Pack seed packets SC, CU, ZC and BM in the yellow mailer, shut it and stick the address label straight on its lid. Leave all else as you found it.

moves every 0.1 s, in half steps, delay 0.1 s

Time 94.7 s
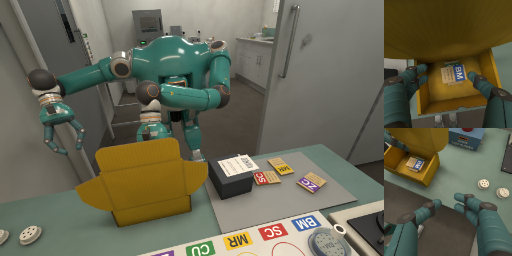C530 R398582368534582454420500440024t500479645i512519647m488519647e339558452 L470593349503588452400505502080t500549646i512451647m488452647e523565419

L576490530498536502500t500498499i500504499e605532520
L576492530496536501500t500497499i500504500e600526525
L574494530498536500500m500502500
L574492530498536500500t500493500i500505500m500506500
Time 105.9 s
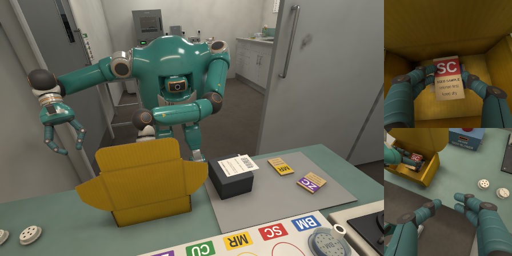C530 R399582368534582454420500440024t500479645i512519647m488519647e339558453 L464615347511582444401510494048t500534646i512471646m488467647e516574425

L500504500t500501500i500499500m500499500
Lt500502500i500497500m500498500
Lt500503500i500496500m500496500
Lt500505500i500495500m500495500
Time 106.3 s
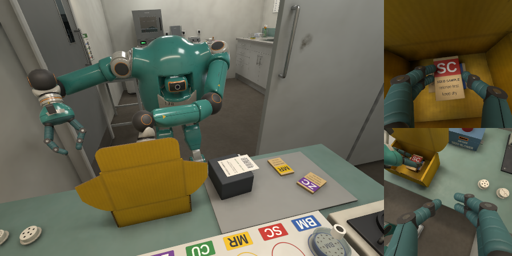C530 R399582368534582454420500440024t500479645i512519647m488519647e339558453 L464615347511582444401510494052t500536646i512469646m488464647e516574425

Lt500503500i500494500m500497500
hold
hold
Li500498501
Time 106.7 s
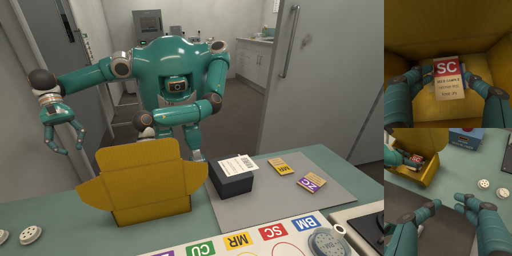C530 R399582368534582454420500440024t500479645i512519647m488519647e339558453 L464615347511582444401509494059t500539646i512463646m488462647e516574425

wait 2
L500486500t500505500i500496500m500496500e505488493
L500468502i500496500
L499444506
L502426510t500503500i500496500m500496500
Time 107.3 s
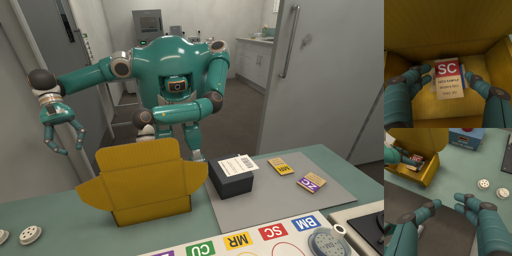C530 R399582368534582454420500440024t500479645i512519647m488519647e339558453 L464612347511582444401509494066t500542646i512459647m488459647e517572424

L523418511500498500500t500511500i500488500m500489500
L548424514500496502500t500516500i500484500m500484500
L577448514500494502500e565496489
L599476511500492500500e582508498
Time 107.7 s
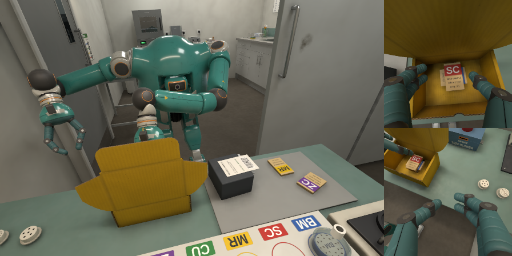C530 R398582368534582454420500440024t500479645i512519647m488519647e339558453 L471594350511582444401508492092t500556646i512446647m488446647e527569421

L609490510500490500500m500497499e584518508
L611492510502490500500e581518513
L609490510500490500500e579514515
L609492510500492500500e578512519
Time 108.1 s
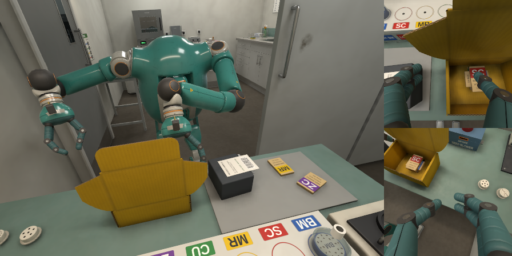C530 R399582368534582454420500440024t500479645i512519647m488519647e339558453 L491591352515582445401508486100t500559646i512442647m488442647e541571422

L609494510500492500500e577510524
L608496508500490500500e574508529
L608500508500490500500e573506533
L609502510500492500500
